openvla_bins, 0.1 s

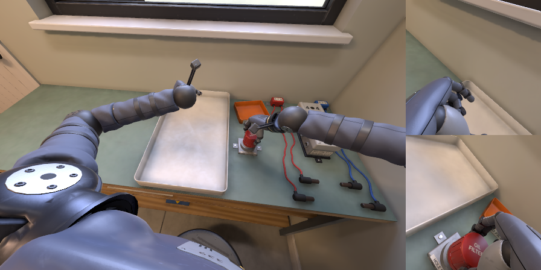R 203 6 629, 0 63 78, -28 -74 60, 50, tips 14 14 124, 24 78 126, 6 79 126, -10 43 56, -22 42 51. L -45 -200 674, 46 -11 88, 81 46 -37, 39, tips 15 -10 124, 15 -84 125, 6 -43 74, -10 -40 67, -22 -39 60. Base. Head 26 51. Camera 576, 0 -63 -78

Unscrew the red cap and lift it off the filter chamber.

128 124 122 128 128 128 94 128 128 128 128 128 128 128 128 128 128 128 128 128 128 128 128 128 128 128 128 128 105 128 128 128 128 128 128 128 128 128 128 128 128 128 128 128 128 128 128 128 128
